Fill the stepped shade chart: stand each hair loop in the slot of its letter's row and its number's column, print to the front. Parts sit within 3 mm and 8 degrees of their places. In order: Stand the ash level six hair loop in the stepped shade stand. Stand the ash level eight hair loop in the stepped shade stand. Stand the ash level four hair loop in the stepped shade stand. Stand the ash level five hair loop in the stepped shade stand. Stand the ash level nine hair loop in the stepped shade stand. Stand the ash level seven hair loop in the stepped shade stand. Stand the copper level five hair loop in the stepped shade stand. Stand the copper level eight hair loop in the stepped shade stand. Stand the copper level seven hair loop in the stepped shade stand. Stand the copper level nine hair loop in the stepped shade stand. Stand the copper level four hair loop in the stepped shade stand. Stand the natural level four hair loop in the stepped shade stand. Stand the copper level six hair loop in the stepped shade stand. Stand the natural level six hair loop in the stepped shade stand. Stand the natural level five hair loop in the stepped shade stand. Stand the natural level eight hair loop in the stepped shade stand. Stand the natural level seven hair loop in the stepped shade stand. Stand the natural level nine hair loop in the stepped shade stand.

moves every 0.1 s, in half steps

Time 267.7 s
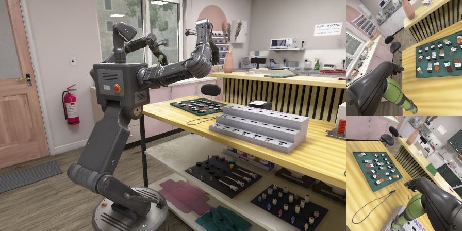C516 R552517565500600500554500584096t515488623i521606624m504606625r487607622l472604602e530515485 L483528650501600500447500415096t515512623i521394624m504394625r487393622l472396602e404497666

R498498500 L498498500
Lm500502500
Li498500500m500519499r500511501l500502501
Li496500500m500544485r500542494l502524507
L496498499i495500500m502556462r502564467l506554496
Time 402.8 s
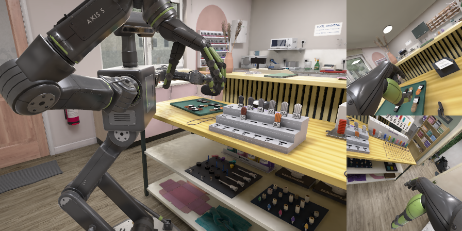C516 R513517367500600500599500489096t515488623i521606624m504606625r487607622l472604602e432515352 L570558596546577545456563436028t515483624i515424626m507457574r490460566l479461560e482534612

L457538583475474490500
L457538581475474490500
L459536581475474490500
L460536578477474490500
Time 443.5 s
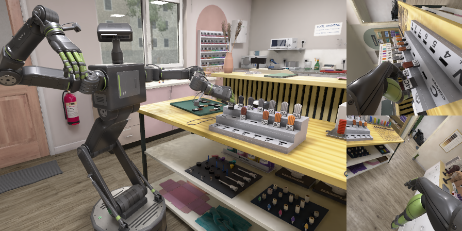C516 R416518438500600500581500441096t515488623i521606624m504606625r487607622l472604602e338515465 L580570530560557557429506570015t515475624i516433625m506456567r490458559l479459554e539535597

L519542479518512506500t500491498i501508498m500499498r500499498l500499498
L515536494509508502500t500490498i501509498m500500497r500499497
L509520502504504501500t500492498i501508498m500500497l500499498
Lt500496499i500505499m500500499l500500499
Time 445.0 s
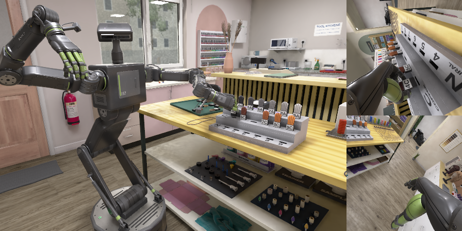C516 R416517438500600500581500441096t515488623i521606624m504606625r487607622l472604602e338515465 L583578528561554558431499573016t515475624i515432625m506456566r490458559l479460553e539539593

L500510502
L499508502500500498500
L499508502
L500508502
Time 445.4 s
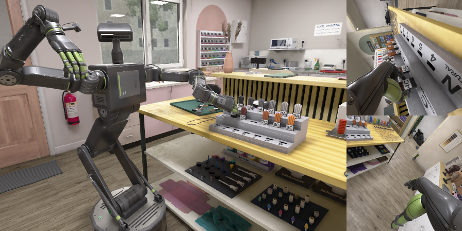C516 R416517438500600500581500441096t515488623i521606624m504606625r487607622l472604602e338515465 L583580528561553558431499573016t515474624i515432625m506456566r490458559l479460553e538540593

L500510502
L499512504t502495499i501506499
L499514504t502494499i501508499
Li501510498m500500499r500499499l500499499
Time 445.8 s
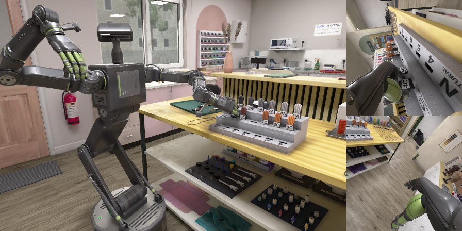C516 R416518438500600500581500441096t515488623i521606624m504606625r487607622l472604602e338515465 L583582527561553558431499573015t515473624i515430625m506456566r490458559l479460553e538541592

L498506507t502494499i502513497m500500498r500499498
Lt500497500i501508499l500499498
Lt499495499l500500499
Lt499495499
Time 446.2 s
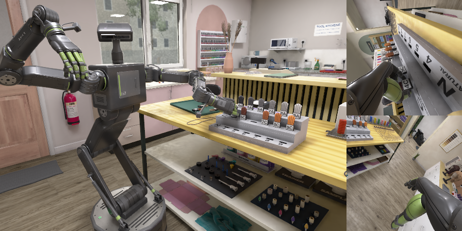C516 R416517438500600500581500441096t515488623i521606624m504606625r487607622l472604602e338515465 L583583527561553558431499573015t516474624i515431625m506456564r490458557l478459552e538542592

Lt500498499i501503499
Lt500501500i500500499l500500501
Lt500503500i500497500
Lt500503500i500497500
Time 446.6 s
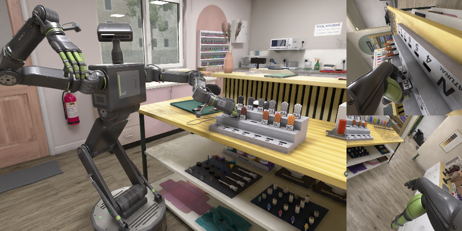C516 R416517438500600500581500441096t515488623i521606624m504606625r487607622l472604602e338515465 L583583528561553558431499573018t516475624i514429625m506456564r490458557l478459552e538542592

Lt500503500
Lt499503500m500500504r500501502l501501502
Li500499500m500500506r500501504l501501504
Lt499502500m500501507l500500503
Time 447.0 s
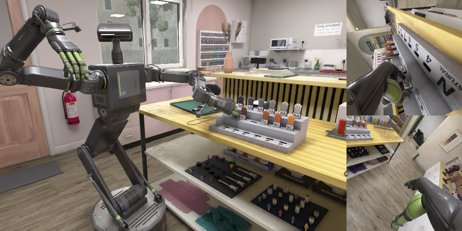C516 R416517438500600500581500441096t515488623i521606624m504606625r487607622l472604602e338515465 L583583528561553558431499573022t516478624i515428625m506456568r490458559l478460554e538542592

L490488501499500502500m500500505r500503504l500500503
L475476498m500500502r500502504
L463462516496504507500m500500502l500500502e505474521
L455454543493508514500m500500502
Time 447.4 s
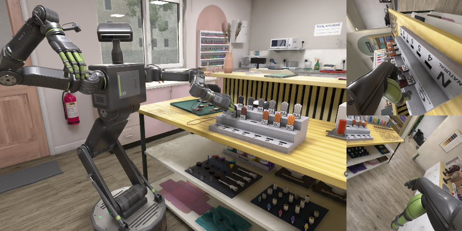C516 R416518438500600500581500441096t515488623i521606624m504606625r487607622l472604602e338515465 L578578528560556557432498574023t515479624i515427625m506456572r490461564l478460557e539539594

L459454573492508517500r500499502l500500501
L466460591492508517500t499502500i500498500l501501502
L477472603492508517500
L488486606492508517500t500502500l501501501
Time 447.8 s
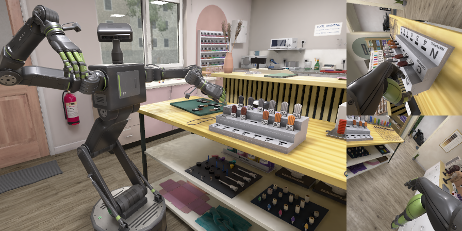C516 R416517438500600500581500441096t515488623i521606624m504606625r487607622l472604602e338515465 L570570548556567548439495579025t515481624i515425625m506456574r490460566l479460560e539535617

L497496608494506516500
L501502609494506516500e456492627
L507506608493506514500
L511510607493504512500
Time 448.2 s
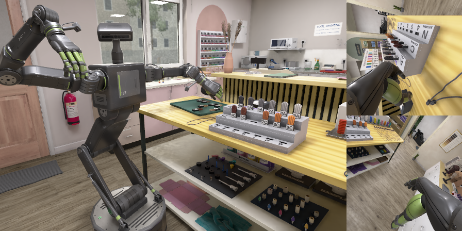C516 R416517438500600500581500441096t515488623i521606624m504606625r487607622l472604602e338515465 L570571572551575541443493582026t515481624i515425625m506456574r490460566l479461559e529534644

L511514607493504512500
L512514604492504510500
L512516604494504510500
L514516604494504510500
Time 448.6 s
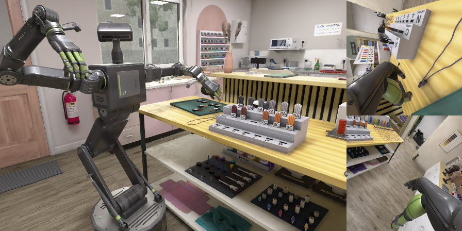C516 R416517439500600500581500441096t515488623i521606624m504606625r487607622l472604602e338515465 L572575595546581536447493584026t515481624i515425625m506456574r490460566l479461559e511533666

L514516602494504508500
L512518602494504508500
L512520602494504508500e426500542
L512520602494502508500
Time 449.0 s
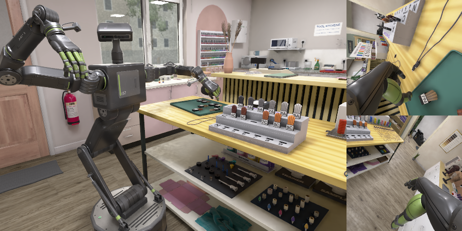C516 R416517439500600500581500441096t515488623i521606624m504606625r487607622l472604602e338515465 L574579615543585531449494586026t515481624i515425625m506456574r490460566l479461559e493532677

L511520600494502508500
L510522601495504505500
L510524601495504505500
L510524601495502505500e466510511
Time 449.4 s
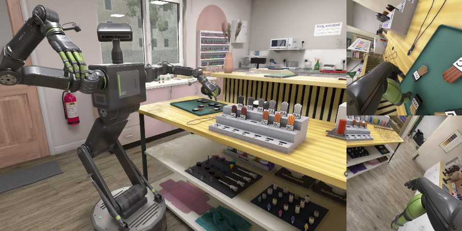C516 R416517439500600500581500441096t515488623i521606624m504606625r487607622l472604602e338515465 L576585640539588526451496587026t515481624i515425625m506456574r490460566l479461559e482531681

L510522601495502503500e473520509
L511522600495502503500
L514522594495502503500
L513522583494502501500
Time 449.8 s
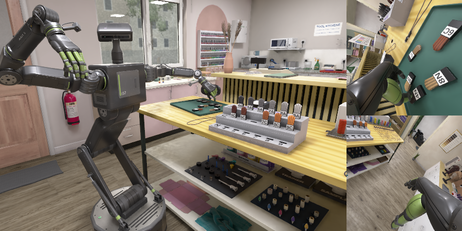C516 R416517439500600500581500441096t515488623i521606624m504606625r487607622l472604602e338515465 L578590662537590521452499588026t515481624i515425625m506456574r490460566l479461559e478535682

L511524559
L509528535
L504520515
hold
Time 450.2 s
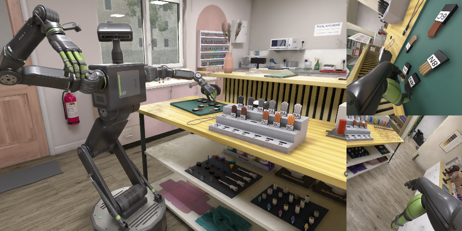C516 R416517439500600500581500441096t515488623i521606624m504606625r487607622l472604602e338515465 L579595670537591520453500588026t515481624i515425625m506456574r490460566l479461559e479538682

L501498498
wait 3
L501498496
L502498493
L502500493
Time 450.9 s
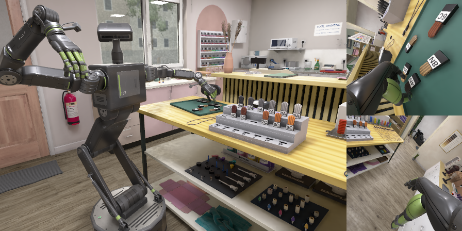C516 R416517439500600500581500441096t515488623i521606624m504606625r487607622l472604602e338515465 L579595669537591520453500588026t515481624i515425625m506456574r490460566l479461559e479538682

hold
hold
L501506496498500500500
L502512493
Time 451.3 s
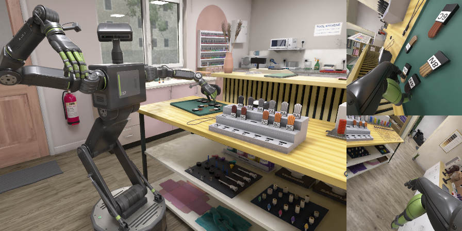C516 R416517439500600500581500441096t515488623i521606624m504606625r487607622l472604602e338515465 L579595669537591520453500588026t515481624i515425625m506456574r490460566l479461559e480538682

L503518495
L501522498
L501518498
L501510498t500494500i500506500
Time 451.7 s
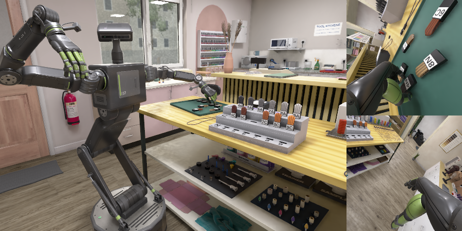C516 R416517439500600500581500441096t515488623i521606624m504606625r487607622l472604602e338515465 L580600668537591520453500588026t515481624i515425625m506456574r490460566l479461559e480539682

L501504498t500498500i500502500
L501502498t500493499i501506499m500500499r500500499l500500499
Lt500496500i500505500m500500501r500500501l500501500
L500500498i500504500l500500501
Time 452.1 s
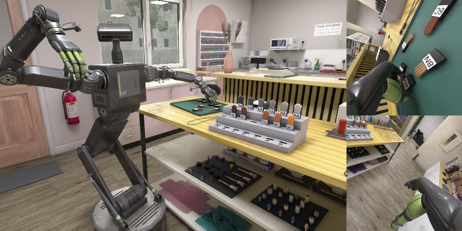C516 R416517439500600500581500441096t515488623i521606624m504606625r487607622l472604602e338515465 L580601668537591520453500588017t515476624i515430625m506457573r490460566l479461559e481539681

Li500503501m500500501r500500501l500500501
Li500501500r500500499
Lt501495499i501506499m500500498r500500497l500500498
Lt501490498i501510497m500500497l501500497
Lt501494498i501506498m500500497r500500497
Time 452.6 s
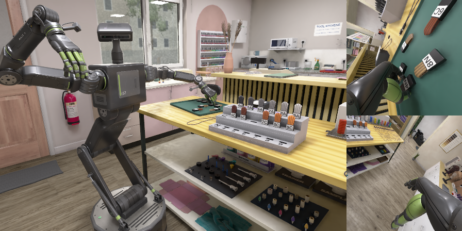C516 R416517439500600500581500441096t515488623i521606624m504606625r487607622l472604602e338515465 L580601668537591520453500588015t515475624i515432625m506457573r490460564l479461558e481540681

Lt500495499i500504499m500500497r500500497l501500497
L500488498500498500500t501495499m500500497r500500497
L496470499500496498500m500500497l500500498
L480458501497488495500m500500497r500499498l500499498
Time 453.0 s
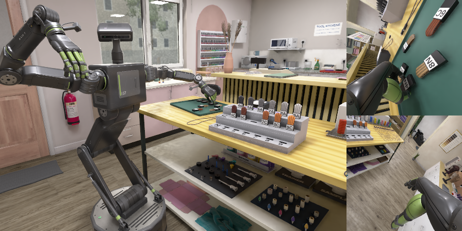C516 R416517439500600500581500441096t515488623i521606624m504606625r487607622l472604602e338515465 L579599668537591520452501588015t515474624i515432625m507456570r490460561l479461556e479539682

L454452506496478491500
L426460511496470491500
L406480512495466497500i501506499r499499499
L405502510497464503500t500494499i501507499m500499499e409450499
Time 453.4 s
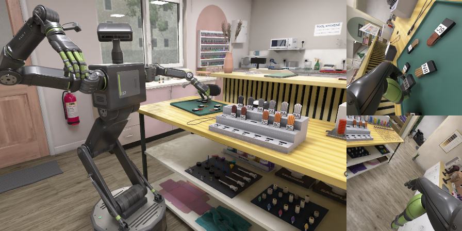C516 R416517439500600500581500441096t515488623i521606624m504606625r487607622l472604602e338515465 L564590671537589525434506575015t515474624i515432625m507456567r490459560l479460554e460532684

L419520506501466510500t500493499i501508499m500499498r499499498l500499499e445442494
L444534500501474512500t500491498i501509498m500499498r500499498l500499498e480446493
L473542499500484508500t500490498i501510497m500500497r500499498
L489536499500492506500t500491498i501509498m500500498r500499498l500499498
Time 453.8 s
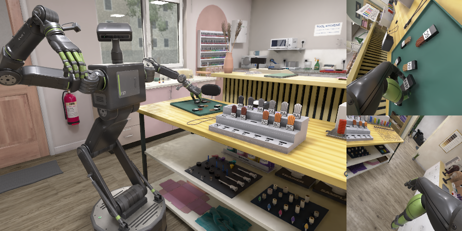C516 R415517438500600500581500441096t515488623i521606624m504606625r487607622l472604602e338515465 L550597672526591532421502561015t515474624i515433625m507455565r490458558l478459552e453522683

Lt501495499i501505499l500500499
Li501504499m500500501r500500501l500500501
L502498500m500500502l501501502
Lt500495499r500500502
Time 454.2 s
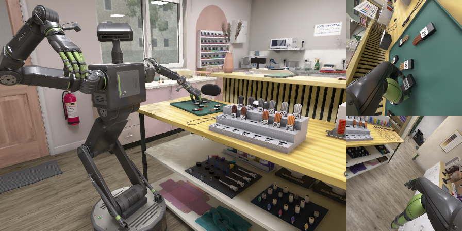C516 R416517439500600500581500441096t515488623i521606624m504606625r487607622l472604602e338515465 L550599672525592532420501560016t515474624i515432625m507456564r490458557l478459552e453522683

L501502498m500500502
L502504500
L502506500
L502508500
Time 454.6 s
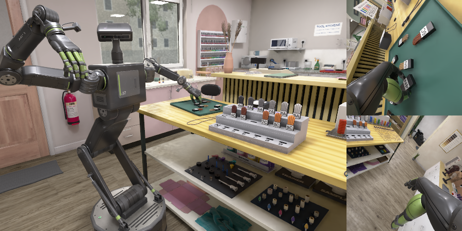C516 R416517439500600500581500441096t515488623i521606624m504606625r487607622l472604602e338515465 L550600672525592532420501560016t515474624i515432625m507456566r490458559l479459553e454522683

L501508498
L501506498
L501498498t501494499i500507499
Lm500500499
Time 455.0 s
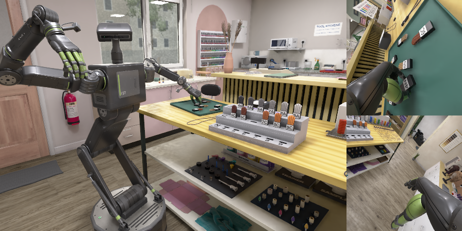C516 R415517439500600500581500441096t515488623i521606624m504606625r487607622l472604602e338515465 L550601672525592532420501560016t514474624i515432625m507456566r490458559l479459553e454522683

Lr500500499l500500499
L500500500
hold
hold
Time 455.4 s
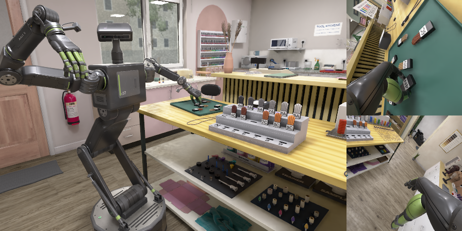C516 R416517439500600500581500441096t515488623i521606624m504606625r487607622l472604602e338515465 L550601672525592532420501560016t515474624i515433625m507456565r490458558l478459553e454522683

Lt501496499i501503499
Lt500499500i500501500
Lt500502500i500498500
Lt500504500i500496500
L501500498t500508500i500492500m500500502r500500502l500500502
Lm500501505r500502503l500501504
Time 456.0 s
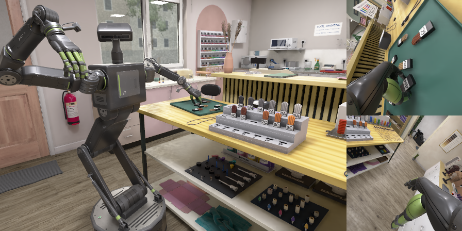C516 R416517439500600500581500441096t515488623i521606624m504606625r487607622l472604602e338515465 L550601672525592532420501560022t515478624i515428625m507456566r490458558l478459553e454522683

Lm500500506r500503504
Lm500500506r500502504l500500503
L501494498t501502501r500501503l500500502
L501486498
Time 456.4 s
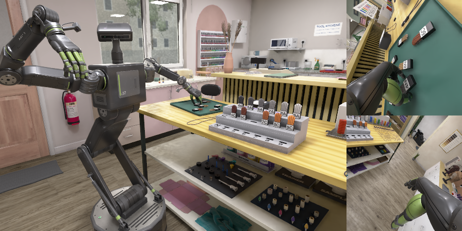C516 R416517439500600500581500441096t515488623i521606624m504606625r487607622l472604602e338515465 L550600672525592532420501560029t515483624i515423626m507456573r490461563l478460557e454522683

L502482501497498503500t501500500m500500501r500500502l500500501e494502500
L503486503485498512500t500499500l501500501e499520502
L503492503474500521500r500499502l501501502
L507494502471502522500l501500501
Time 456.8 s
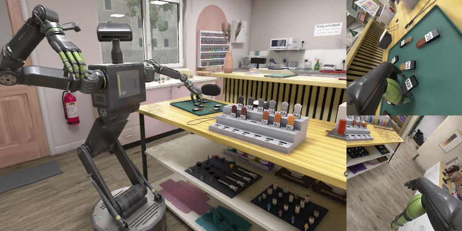C516 R415517439500600500581500441096t515488623i521606624m504606625r487607622l472604602e338515465 L550598672515597519420500559029t515483625i515423626m507456574r490460565l479461559e454525684

L507494504471502522500l500501501
L505496505471500524500
L503496503471500524500
L505496503471500522500
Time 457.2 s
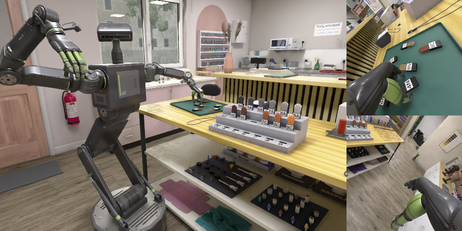C516 R416517439500600500581500441096t515488623i521606624m504606625r487607622l472604602e338515465 L550597672498600496420500560028t515483625i515423626m507456574r490460566l478461560e461532684

L505494505471500522500e541528498
L505496505471500524500
L505496503473500523500
L503498503473500523500
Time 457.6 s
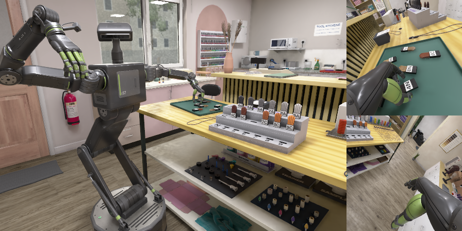C516 R416517439500600500581500441096t515488623i521606624m504606625r487607622l472604602e338515465 L550596673481595474420500560028t515483625i515423626m507456574r490460566l478461560e470537684

L503498505471500522500
L503500505471500522500
L503498503478502518500
hold
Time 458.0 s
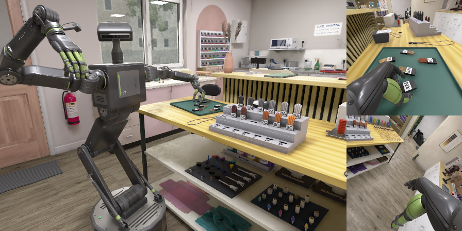C516 R416517439500600500581500441096t515488623i521606624m504606625r487607622l472604602e338515465 L550596673468584457420500560028t515483625i515423626m507456574r490460566l478461560e482539681

L501498498499500502500
hold
hold
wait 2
L500500500
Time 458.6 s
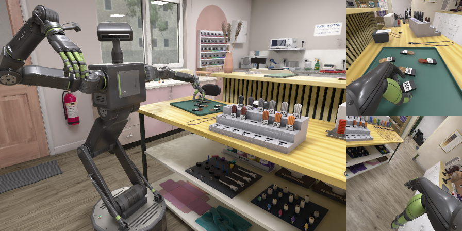C516 R416517439500600500581500441096t515488623i521606624m504606625r487607622l472604602e338515465 L550596673468584457420500560028t515483625i515423626m507456574r490460566l478461560e483540681

hold
hold
hold
L503500497500498502500
L507504494
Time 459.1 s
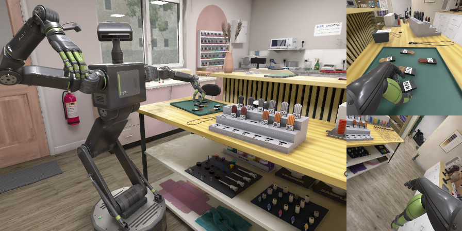C516 R416517439500600500581500441096t515488623i521606624m504606625r487607622l472604602e338515465 L550596673468584457420500560028t515483625i515423626m507456574r490460566l478461560e483540681

L505514495
L501520498e501514498
L501516498e500518498
L501510498t500493500i500507500e500516498
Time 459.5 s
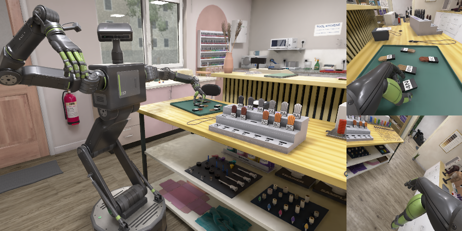C516 R416517439500600500581500441096t515488623i521606624m504606625r487607622l472604602e338516465 L551600673467584457419499559028t515483625i515423626m507456574r490460566l478461560e484542680

L500506500500500500500t500497500i501502500
Lt500493499i501507499m500500499r500500499l500500499
Lt500495500i500506500m500500501r499500500l501500500
Li500505500r500500501
